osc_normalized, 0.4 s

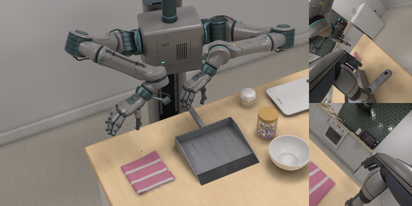R 543 -275 139, 18 -30 -94, 40 -85 35, 93, tips 15 -10 122, 21 103 119, 4 105 123, -13 105 119, -28 102 98. L 442 2 115, 25 -4 -97, -21 97 -10, 63, tips 15 -9 122, 21 -87 123, 4 -87 123, -12 -88 120, -27 -88 105. Camera 1851 -353 1466, -73 11 -68, 19 98 -5

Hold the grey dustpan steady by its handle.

[0.000, 0.000, 0.000, 0.000, 0.000, 0.000, -1.00, 0.000, 0.000, 0.000, 0.000, 0.000, 0.000, 0.000, 0.000, 0.000, 0.000, 0.000, 0.000, 0.000, 0.000, 0.000, 0.020, 0.026, -0.097, 0.156, -0.062, 0.024, -0.37, 0.000, 0.000, 0.000, 0.000, 0.000, 0.000, 0.000, 0.000, 0.000, 0.000, 0.000, 0.000, 0.000, 0.000, 0.000]
